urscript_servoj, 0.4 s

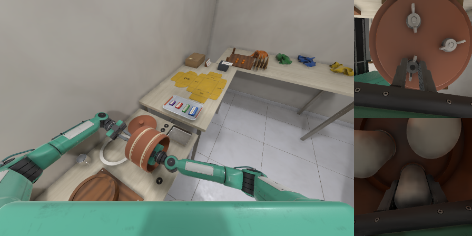R joints 29 15 -80 96 114 18 73, 464 206 168, 51 86 0, -78 47 -41, 49. L joints 40 50 -57 74 133 -93 64, 508 278 166, -43 -84 -32, 86 -49 14, 21. Torso joints 700. Base. Head 0 48. Camera 134 2 769, 67 0 -75, 0 -100 0
servoj([0.5080, 0.2553, -1.3936, 1.6828, 1.9828, 0.3160, 1.2822]) # right
rq_move(141) # right
servoj([0.7065, 0.8777, -0.9976, 1.2924, 2.3252, -1.6211, 1.1164]) # left
rq_move(207) # left
set_torso([0.700])
set_base([0.000, 0.000, 0.0000])
set_head([0.0003, 0.8381])

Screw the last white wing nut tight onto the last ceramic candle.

servoj([0.5077, 0.2532, -1.3923, 1.6811, 1.9813, 0.3134, 1.2848]) # right
rq_move(165) # right
servoj([0.6967, 0.8765, -0.9790, 1.2782, 2.3265, -1.6231, 1.0535]) # left
rq_move(255) # left
set_base([0.000, 0.000, 0.0004])
